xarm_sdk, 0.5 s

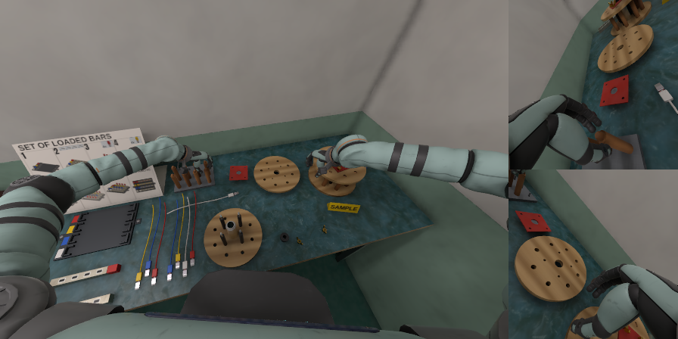R 509 -199 172, 0 0 -100, 94 34 0, 42, tips 13 12 105, 20 66 105, 6 67 106. L 544 241 108, 0 0 -100, -75 66 0, 26, tips 12 -20 105, 20 -59 106, 6 -59 106. Base. Head 3 49. Camera 80 4 663, 65 3 -76, 5 -100 0
right.set_servo_cartesian([508.8, -198.8, 171.9, -179.9, 0.1, 109.7])
right.set_gripper_position(448)
right.move_thumb(12.5, 11.6, 104.9)
right.move_index(20.4, 66.4, 105.5)
right.move_middle(5.9, 67.0, 105.8)
left.set_servo_cartesian([544.1, 241.1, 107.8, -179.8, 0.1, -131.2])
left.set_gripper_position(276)
left.move_thumb(12.1, -20.0, 104.8)
left.move_index(19.6, -58.9, 105.8)
left.move_middle(5.8, -58.6, 105.7)
base.move(0.0, 0.0, 0.0)
head.move(3.0, 48.6)

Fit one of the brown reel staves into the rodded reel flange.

right.set_gripper_position(450)
right.move_thumb(12.7, 11.0, 104.8)
right.move_index(20.4, 66.6, 105.5)
right.move_middle(5.8, 67.1, 105.7)
left.set_servo_cartesian([543.7, 240.9, 84.3, -180.1, 0.1, -131.1])
left.set_gripper_position(281)
left.move_thumb(12.3, -20.4, 104.8)
left.move_index(19.6, -59.2, 105.7)
left.move_middle(5.7, -58.7, 105.7)
base.move(0.2, -0.1, 0.0)
